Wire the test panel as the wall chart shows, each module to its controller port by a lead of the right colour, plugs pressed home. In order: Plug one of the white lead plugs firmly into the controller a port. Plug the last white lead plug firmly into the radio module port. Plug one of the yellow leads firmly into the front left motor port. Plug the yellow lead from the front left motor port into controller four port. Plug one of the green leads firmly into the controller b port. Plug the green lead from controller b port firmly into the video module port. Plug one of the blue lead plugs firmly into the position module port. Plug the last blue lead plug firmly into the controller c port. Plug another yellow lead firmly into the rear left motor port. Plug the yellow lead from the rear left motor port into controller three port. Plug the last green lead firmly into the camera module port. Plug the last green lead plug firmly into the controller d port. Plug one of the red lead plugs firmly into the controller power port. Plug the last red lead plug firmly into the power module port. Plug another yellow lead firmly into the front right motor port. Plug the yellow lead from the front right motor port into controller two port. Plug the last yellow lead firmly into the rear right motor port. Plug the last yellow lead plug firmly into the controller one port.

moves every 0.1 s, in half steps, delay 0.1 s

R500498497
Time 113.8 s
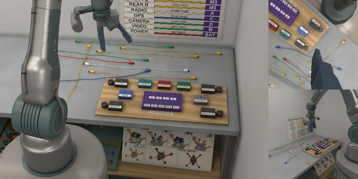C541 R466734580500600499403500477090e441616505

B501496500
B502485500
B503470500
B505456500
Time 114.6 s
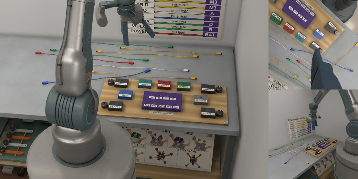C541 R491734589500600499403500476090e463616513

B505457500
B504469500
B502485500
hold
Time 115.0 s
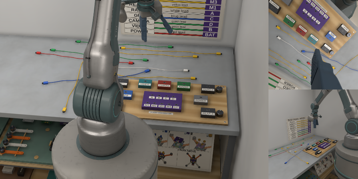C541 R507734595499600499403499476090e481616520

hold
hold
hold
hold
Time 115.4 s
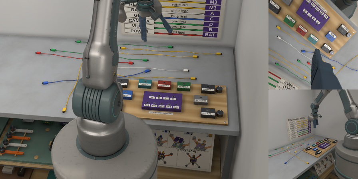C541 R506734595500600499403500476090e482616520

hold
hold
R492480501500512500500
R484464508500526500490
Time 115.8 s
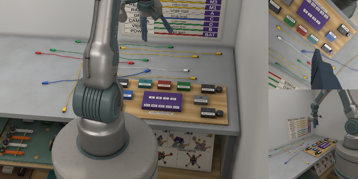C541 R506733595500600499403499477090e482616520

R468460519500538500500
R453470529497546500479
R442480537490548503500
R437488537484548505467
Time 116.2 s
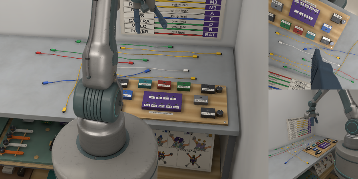C541 R499726600499600497400500507090e479615520

R434494538478548509500
R432496536474546511473
R431500538474544515500
R430502540477544517491
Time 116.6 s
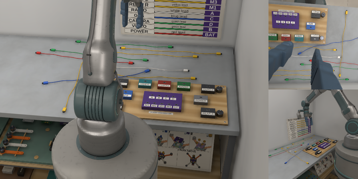C541 R485725609490598482409498541047e477622533

R430504540477544520500
R428504538477544523494
R429506541478544526500
R429508541481542528500
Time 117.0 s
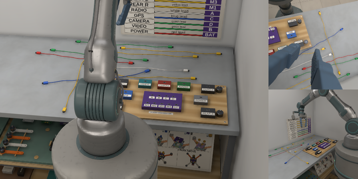C541 R470727618468591472428496569031e477634546

R429510541483542530500
R430510542485542534500
R432512544488542536500
R435514543491542536497
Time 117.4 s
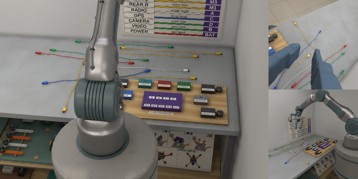C541 R455729628441577474454494589031e479644556

R436516542493542535500
R439520541495542536500
R444522541499542537500
R451526538502542537500
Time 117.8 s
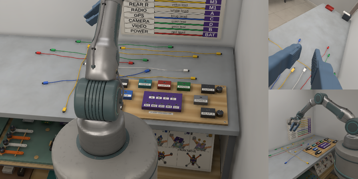C541 R441734637418557491484492598028e480650560

R463532529503540535500
R476536522505536529500
R490526510504524518500
hold
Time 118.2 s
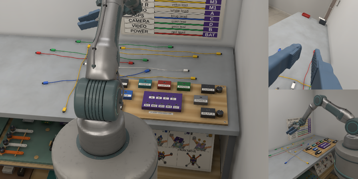C541 R434741644408537516513490599028e481654562

hold
R500498497
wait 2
R498496496
R496496495
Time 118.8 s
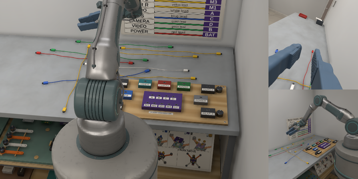C541 R434741644408535518515490598028e482655562

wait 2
R500496497
hold
R500500497
R500508497e499516504
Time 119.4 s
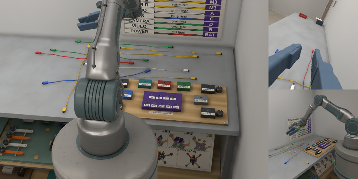C541 R434741644408535518515490598028e481654562

R500518497e500528503
R498530496e499538502
R497538498e499546504
R497548498e500552507
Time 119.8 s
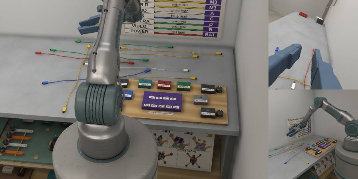C541 R434747644408536517515490598028e482659562

R498548499e500552507
R500542497e499548504
R500536497e500546503
R498538496e499546502
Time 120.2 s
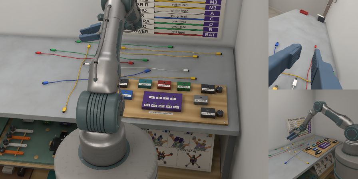C541 R434757644408535517515490598028e482669563

R498540496e499548502
R498540496e500548503
R498536499e500546503
R498536499e499546504
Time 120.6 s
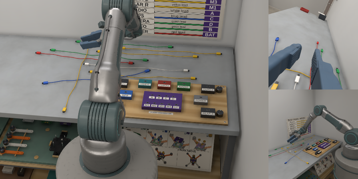C541 R434766643408535517515490598028e482678563

R500536497e500544503
R500538497e500546503
R500538497e499546502
R498540499e499548502
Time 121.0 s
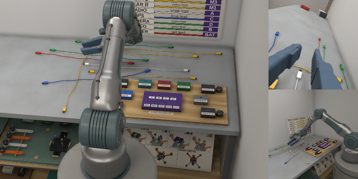C541 R434775644408535517515490598028e482686563

R498540499e499548504
R497536498e499544504
R498534496e499542502
R500534497e499544502
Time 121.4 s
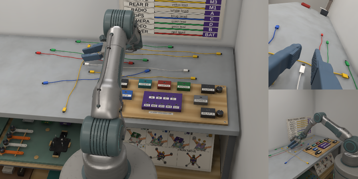C541 R434783644408535517515490598028e482695563

R500532497e500542500
R498520499e498534499
R498510499
hold
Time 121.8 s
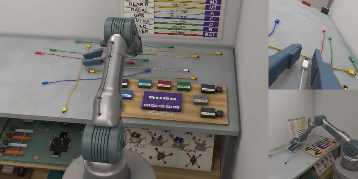C541 R434790644408535518515490598028e481703562

R500498497
hold
hold
R498500499500500500492
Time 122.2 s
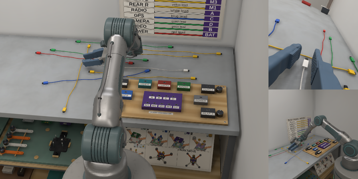C541 R434790644408535518515490598028e481703562

R498510496
R496520495501498498500
R496522495
R498518496
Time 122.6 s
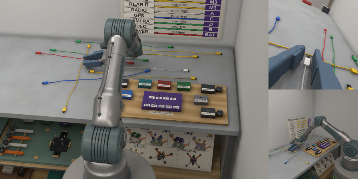C541 R434793643408536517514489598020e481705563

R500514497
R501510498
R498512499500500500480
hold
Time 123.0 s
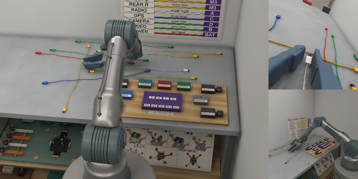C541 R434794643408535517514490598020e482706564

hold
R502510507502502497500
hold
hold
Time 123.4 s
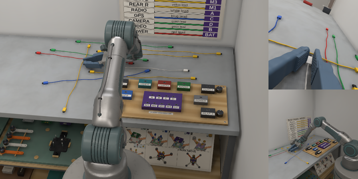C541 R433795642408535516513490599010e482707564

hold
R503480500
R507450500501502498500
R518416499500502500500
R534404498498506499500
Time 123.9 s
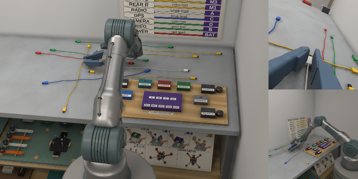C541 R434790643408535517514490598010e482704562

R553400503500510497500
R567402508500514497500
R577406511500514497500
R580406510500516497500
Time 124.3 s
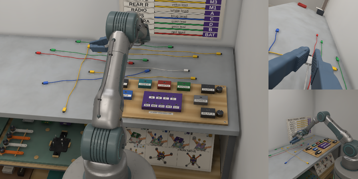C541 R445770644410537523521490597010e485692553

R580406510501516496500
R578406509501516496500
R579408512500516497500
R579408512500516497500
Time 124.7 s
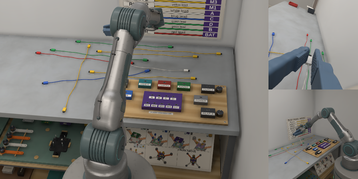C541 R463751647414540533532490594010e490683544

R580406510500516497500
R578406509500516497500
R578406509498516496500
R580408510498518496500
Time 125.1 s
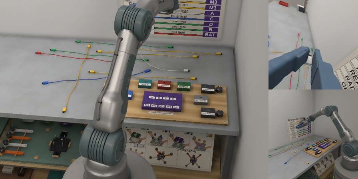C541 R480731650420542543543490590010e495679538

R578408509501518496500
R576410510501516496500
R570414510500514497500
R560422513498514499500
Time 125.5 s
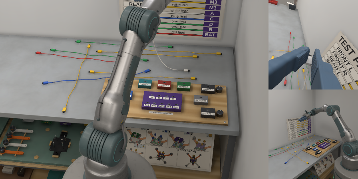C541 R498712652427545552553489584010e499679535

R542430521500514500500
R513438532501512498500
R476466542500508497500
R449494541496504495500
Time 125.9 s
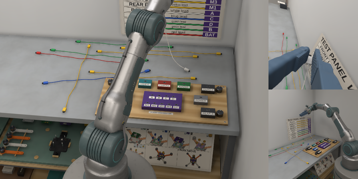C541 R507697657433547558561489579010e504684539

R451530515491502488500
R468556483486504482500
R490572450481504476500
R504582432477504470500
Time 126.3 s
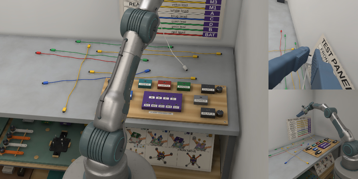C541 R499703662439555556562490578010e498682540

R512590424476502469500
R513592420474498468500
R516584416477486467500
R514572415479472469500
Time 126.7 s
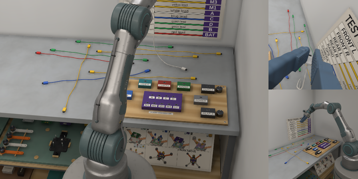C541 R501722646453575546561489579010e491672530

R512558421482462474500
R509544429485454476500
R510534434488450479500
R508530436493448480500
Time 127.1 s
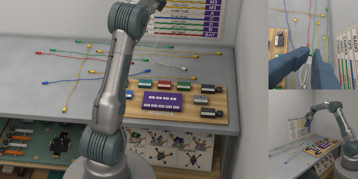C541 R504735630461588526536489593010e490670527

R509528439496448482500
R510524440496448482500
R511526443499450482500
R509526442500450480500
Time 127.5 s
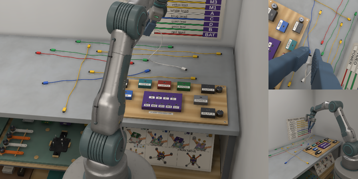C541 R506742617467594508497490599010e489669525

R509524442503450480500
R509524444504450481500
R509526444506448482500
R509526444508448483500
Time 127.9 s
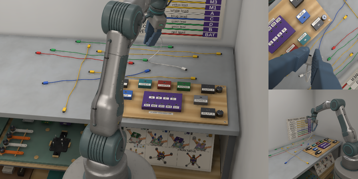C541 R508748605479598500459491591010e485665519

R511524446509450484500
R511524446511450486500
R510524447511450486500
R508524446512450487500
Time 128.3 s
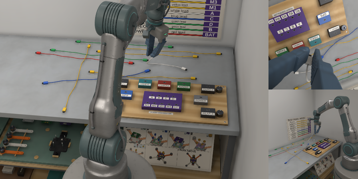C541 R511754594490599502427492568010e482660510

R507524448514450488500
R509526449514450491500
R507532450515452494500
R505542451515454494500
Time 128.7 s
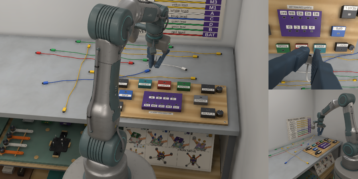C541 R513760583497599510407493535010e478656499

R500560457514458495500
R493574467512466497500
R490580480507480498500
R488572489
